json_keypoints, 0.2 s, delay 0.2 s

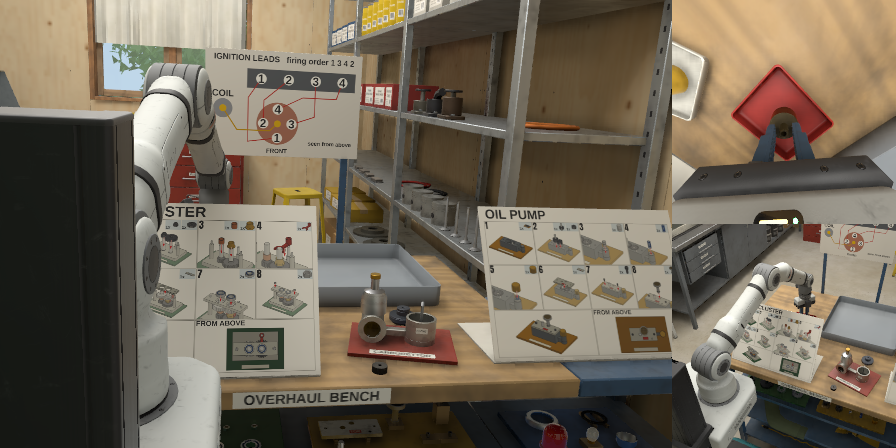R 744 -99 56, -1 0 -100, 80 -60 -1, 23. Base. Camera -598 -145 476, 96 -17 -22, -16 -99 5
{"arm": {"points": [744.9, -98.7, 175.6, 726.6, -85.9, 55.7, 761.0, -111.7, 55.4]}, "base": [0.0, 0.0, 0.000]}

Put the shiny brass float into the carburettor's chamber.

{"arm": {"points": [737.3, -82.7, 199.4, 717.8, -69.0, 79.6, 754.6, -96.5, 79.2]}}
